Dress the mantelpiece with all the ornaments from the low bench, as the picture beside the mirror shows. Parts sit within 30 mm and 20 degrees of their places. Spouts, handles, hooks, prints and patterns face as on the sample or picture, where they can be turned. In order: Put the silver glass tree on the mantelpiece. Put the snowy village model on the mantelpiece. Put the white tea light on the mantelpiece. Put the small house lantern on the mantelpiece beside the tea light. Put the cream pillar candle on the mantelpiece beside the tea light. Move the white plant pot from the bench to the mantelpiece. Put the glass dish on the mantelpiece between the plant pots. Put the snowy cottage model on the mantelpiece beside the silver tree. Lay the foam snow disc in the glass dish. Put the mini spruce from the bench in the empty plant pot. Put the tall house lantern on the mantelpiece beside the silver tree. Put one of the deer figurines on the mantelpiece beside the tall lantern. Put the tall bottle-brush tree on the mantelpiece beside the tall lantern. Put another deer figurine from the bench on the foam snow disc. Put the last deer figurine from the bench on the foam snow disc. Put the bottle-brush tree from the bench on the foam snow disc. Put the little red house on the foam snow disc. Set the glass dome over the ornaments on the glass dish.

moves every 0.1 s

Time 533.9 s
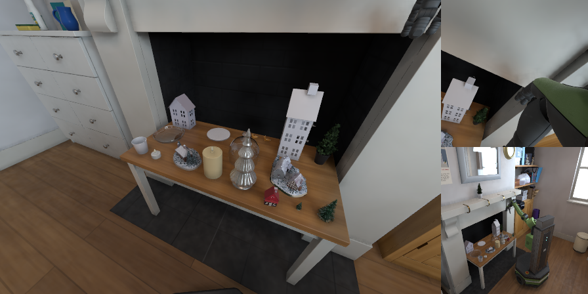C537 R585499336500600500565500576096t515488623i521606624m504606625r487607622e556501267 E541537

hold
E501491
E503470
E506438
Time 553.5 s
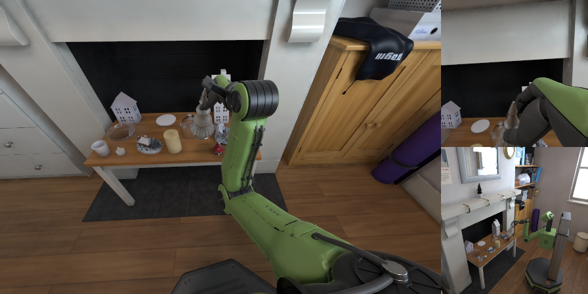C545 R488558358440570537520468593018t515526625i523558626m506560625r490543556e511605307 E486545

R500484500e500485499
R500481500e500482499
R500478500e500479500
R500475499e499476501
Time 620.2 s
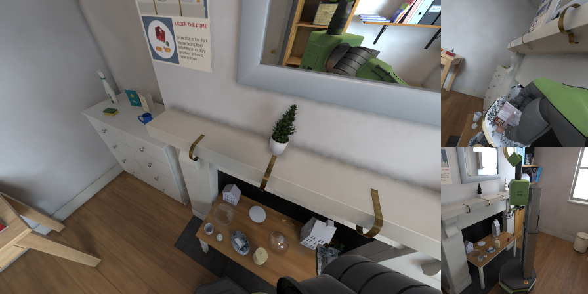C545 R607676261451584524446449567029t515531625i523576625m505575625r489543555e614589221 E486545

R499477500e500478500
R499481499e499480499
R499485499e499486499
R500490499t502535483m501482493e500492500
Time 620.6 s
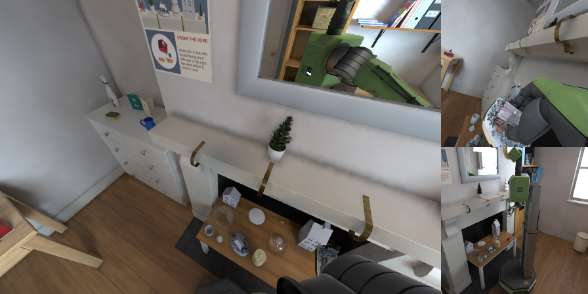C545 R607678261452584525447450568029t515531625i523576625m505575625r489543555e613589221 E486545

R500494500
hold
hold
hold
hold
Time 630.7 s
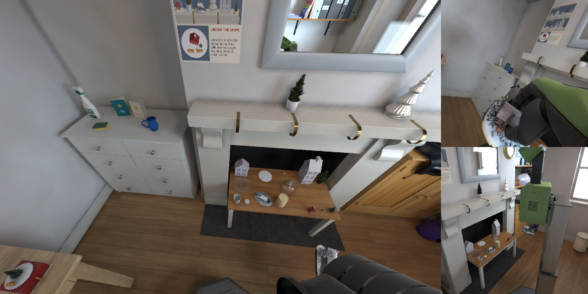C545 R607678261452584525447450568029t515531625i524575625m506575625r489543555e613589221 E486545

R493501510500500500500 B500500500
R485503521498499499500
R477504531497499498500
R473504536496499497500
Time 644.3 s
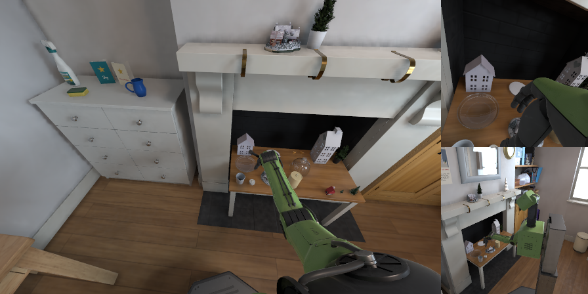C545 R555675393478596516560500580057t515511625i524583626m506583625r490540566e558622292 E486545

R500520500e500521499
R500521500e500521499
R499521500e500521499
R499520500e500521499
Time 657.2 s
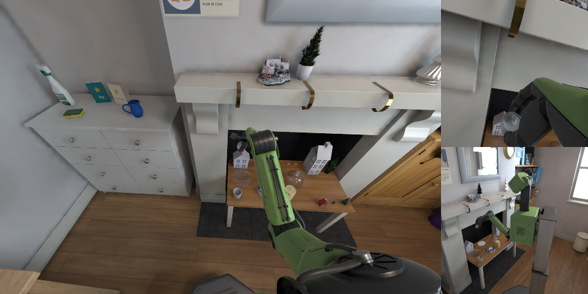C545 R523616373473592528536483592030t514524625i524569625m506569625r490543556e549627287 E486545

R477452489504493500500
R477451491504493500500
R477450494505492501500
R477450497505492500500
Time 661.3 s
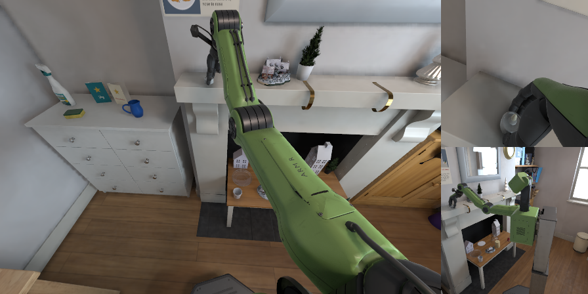C545 R489561412473596503509499600036t515520625i524572626m506571625r490543556e518557328 E486545

Rt500491500i500509500m500513501r500498506
Rt500494500m500513501r500498508
Rm500511500r500498506
Rr500499504
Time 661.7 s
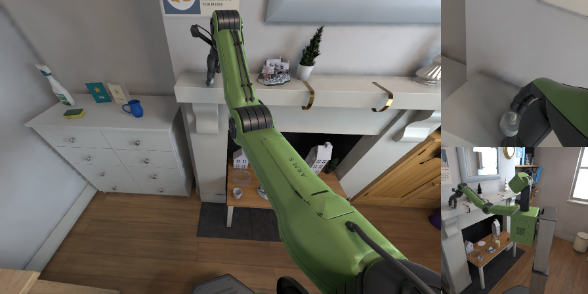C545 R489561412473596503509499600054t514513625i524581626m506583625r490540563e518557328 E486545

hold
Rr500500502
R500497500m501501501
R501491500m501499501
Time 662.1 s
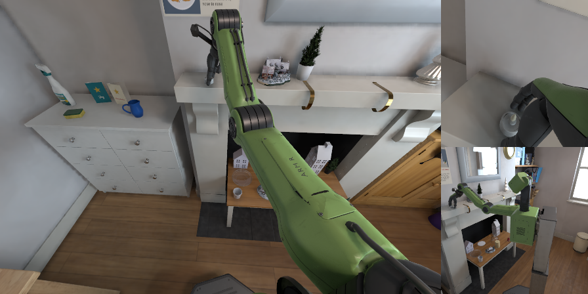C545 R489560412473596503509500600057t514512625i524581626m507587625r490540566e518557328 E486545

R502482500m500497501
R503476499m500495500
R504475496501500500500
R504479492503499500500
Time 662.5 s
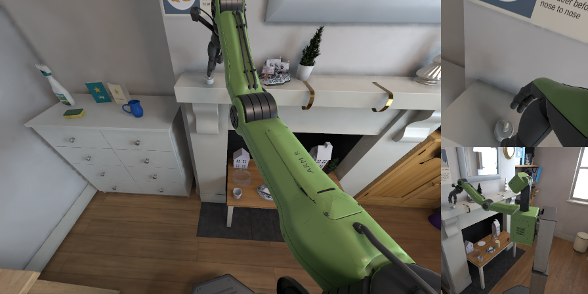C545 R491551411473596504509498600054t514512625i524581626m507582626r490540566e519549328 E486545

R504486487505498500500
R504495483505498500500
R503502480506498500500
R503504477506497500500
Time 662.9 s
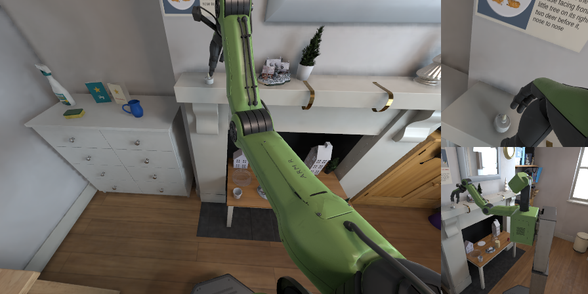C545 R493549403473596512506489599054t514512625i524581626m507582626r490540566e519560328 E486545

R503506474507497499500
R503507472508497499500
R503509470508497500500
R503511469508497500500
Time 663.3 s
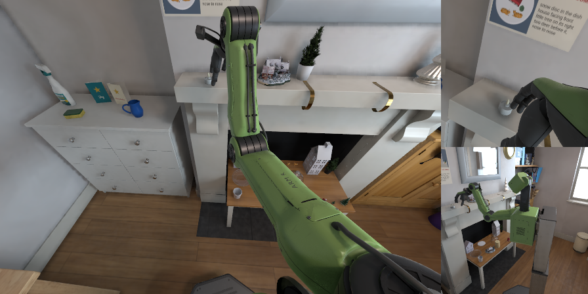C545 R494552391473593523502476597054t514512625i524581626m507582626r490540566e519576325 E486545

R503515467509496499500
R504518465510496499500
R505522464510496500500
R505528463510497500500
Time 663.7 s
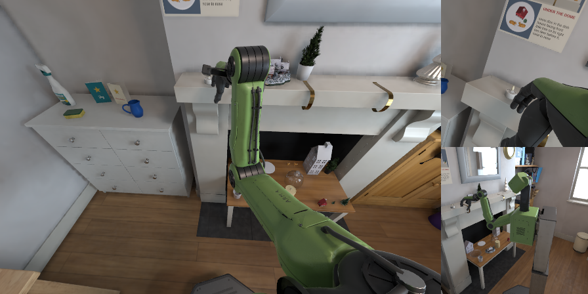C545 R497561376472589536496461592054t514512625i524581626m507582626r490540566e519594317 E486545

R505535467509497499500
R506543473508498499500
R506548480507499499500
R505551486506500499500
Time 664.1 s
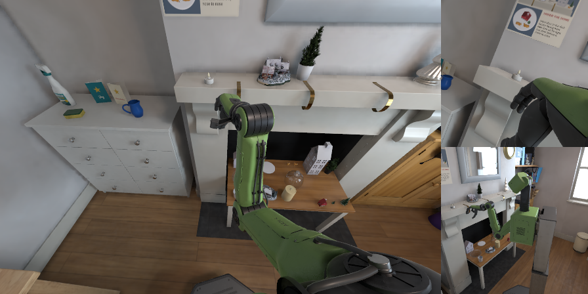C545 R500579365472584546493450586054t514512625i524581626m507582626r490540566e522617299 E486545

R505552491505500499500
R505552494504501499500
R506552496504501499500
R506552497504501499500
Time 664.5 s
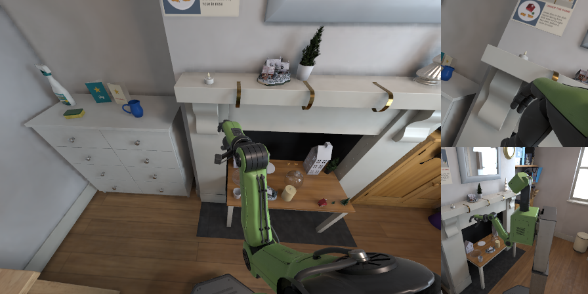C545 R502602363473581552493445583054t514512625i524581626m507582626r490540566e529632276 E486545

R506551498504501499500
R505549499504501499500
R505544499503500499500
R504536498503500500500
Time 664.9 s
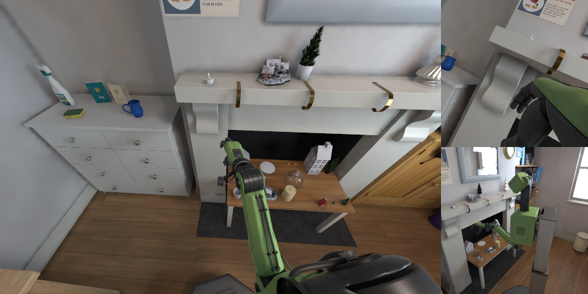C545 R504622363475579556493440580054t514512625i524581626m507582626r490540566e536637258 E486545

R503523499502500500500
R502510499
hold
hold
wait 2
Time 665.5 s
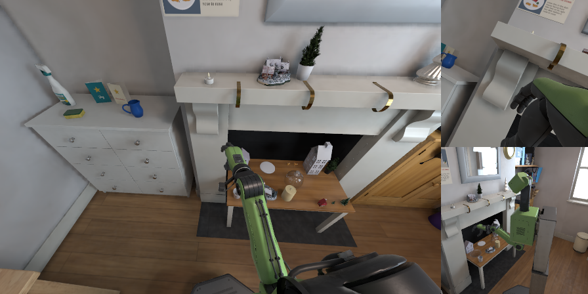C545 R505627362475578557493440579054t514512625i524581626m507582626r490540566e538638253 E486545

hold
R499499501
hold
hold
R500499500
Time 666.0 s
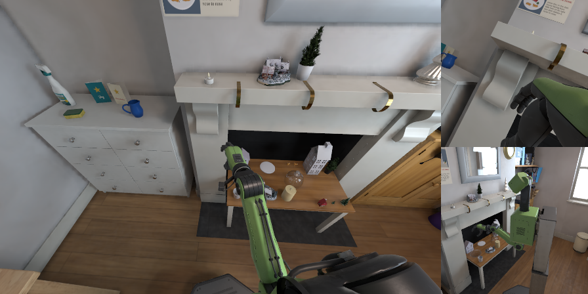C545 R505627363475578557493440579054t514512625i524581626m507582626r490540566e538638253 E486545

hold
hold
Rt500497500i500504500m499501500r500500501
Rt500490501i499512501m499507501r500498513
Rt501482500i498519500m498516501r498510539
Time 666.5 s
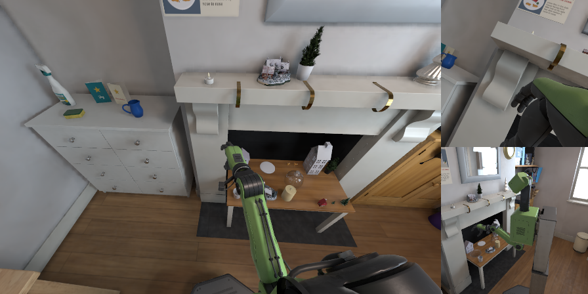C545 R505626363475578557493440579067t514506625i523590627m506586626r490538575e538638254 E486545

Rt501480498i498518498m498521499r497547553
Rt501486497i498510498m498517498r496564539
Ri499506499m499509499r499547515
Rr501522500
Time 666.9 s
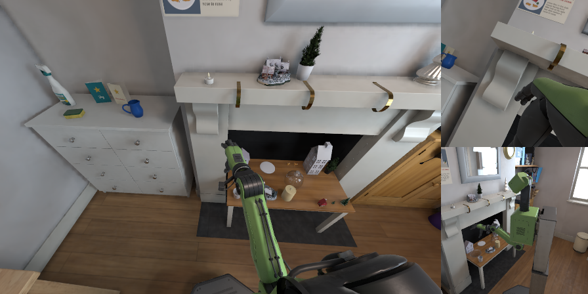C545 R505626363475578557493440579096t515489623i521606624m504606625r487597623e538638254 E486545

Rt500499500r501511498
hold
hold
hold
hold
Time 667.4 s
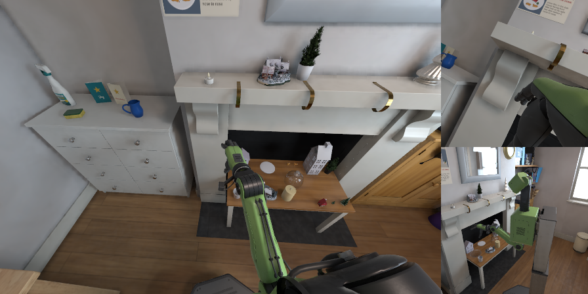C545 R505626363475578557493440579096t515488623i521604625m504606625r487606622e538638254 E486545

B502500499
B510500494
B523500487
B536499477
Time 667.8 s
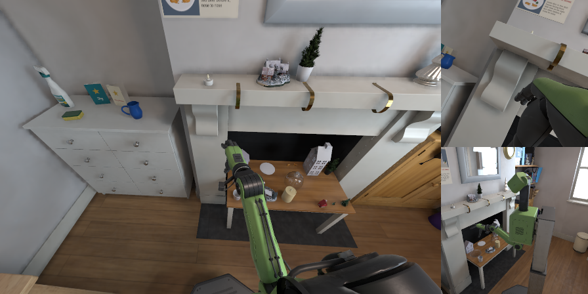C544 R505626363475578558493439579096t515488623i521604625m504606625r487606622e538638255 E486545

R500503504 B547498469
B556498466
B560498466
R500500501500500500500 B559498465
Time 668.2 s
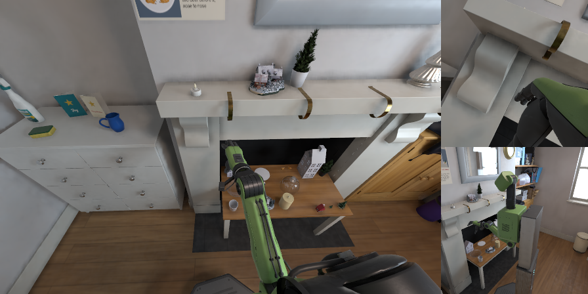C545 R505626362475578557493440579096t515488623i521604625m504606625r487606622e538638254 E486545

R500500500 B556498467
B549498472
B539498478
B526499486
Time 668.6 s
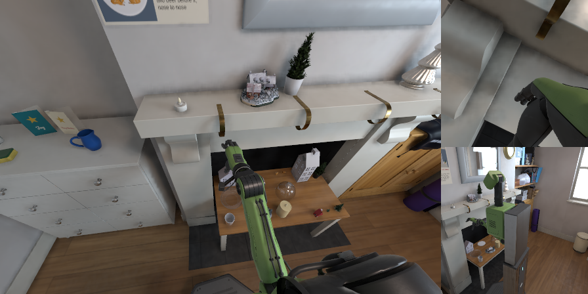C545 R505627362475578557493440579096t515488623i521604625m504606625r487606622e539638253 E486545

R499498498 B512499495
hold
R500498497
hold
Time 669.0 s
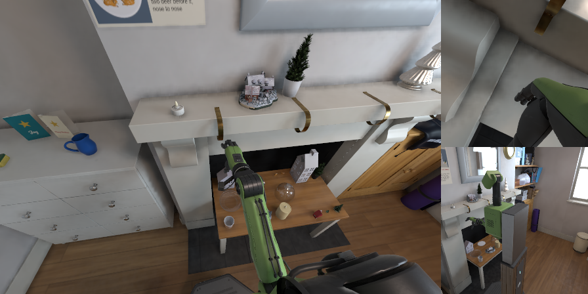C545 R505626363475578557493439579096t515488623i521604625m504606625r487606622e538638254 E486545

hold
hold
hold
hold
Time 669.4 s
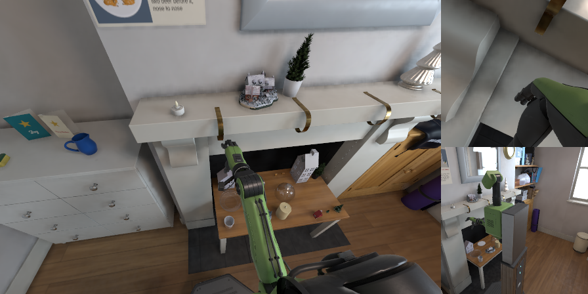C545 R505626363475578557493439579096t515488623i521604625m504606625r487606622e538638253 E486545

B500500500
hold
hold
hold
R500501500
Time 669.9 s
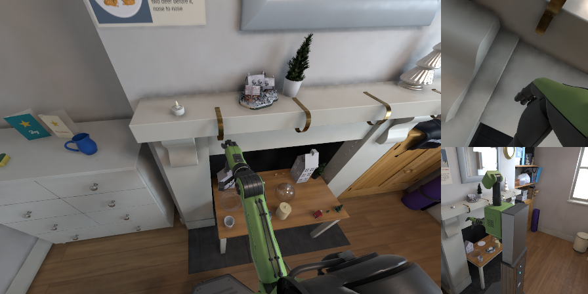C545 R505626363475578557493439579096t515488623i521604625m504606625r487606622e538638254 E486545

R500504500e500505500
R500510500e500510500
R500515500e500516500
R500520500e500519500
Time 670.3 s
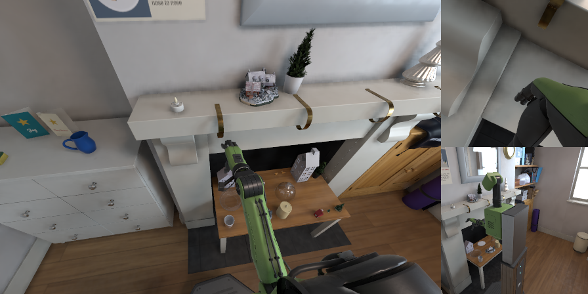C545 R505627363475578557493439579096t515488623i521604625m504606625r487606622e538638253 E486545

R500524500e500521498
R500526500e500521497
R500523500e500521499
R500520500e500521500
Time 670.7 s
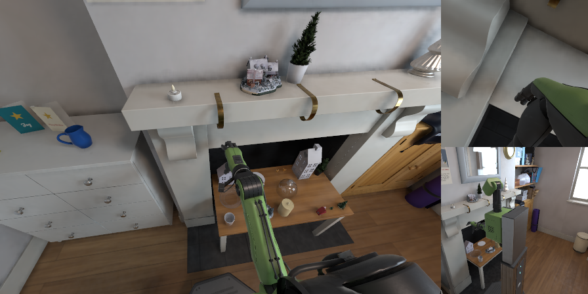C545 R505628363475578557493439579096t515488623i521604625m504606625r487606622e538638253 E486545

R500519500e499521500
R499520500e499520500
R499520500e499520500
R500520500e500520500
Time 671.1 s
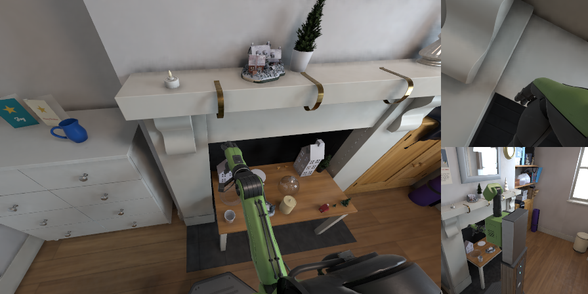C545 R505628363475578557493439579096t515488623i521604625m504606625r487606622e538638253 E486545

R500521500e500520500
R500520500e500520500
R500519500e500520500
R500519500e500520500
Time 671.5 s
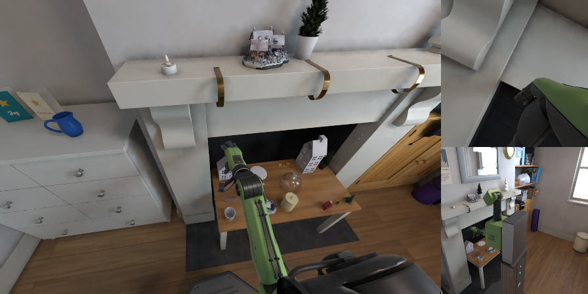C545 R505628363475578557493439579096t515488623i521604625m504606625r487606622e538638253 E486545

R500520500e500520500
R500519500e500520500
R500520500e500520500
R500519500e500520500
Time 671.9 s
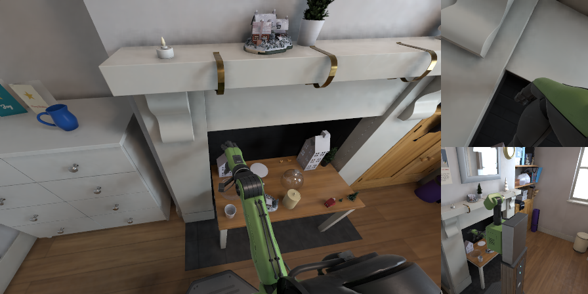C545 R505628363475578557493439579096t515488623i521604625m504606625r487606622e538638253 E486545

R500519500e500520500
R500519500e500520500
R500517500e499520501
R500512500e499518503
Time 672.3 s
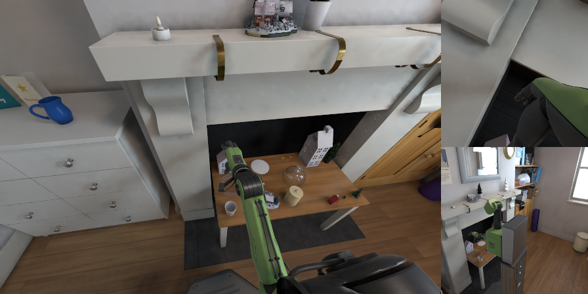C545 R505628363475578557493439579096t515488623i521604625m504606625r487606622e538638253 E486545

R500506500e499511502
hold
hold
hold
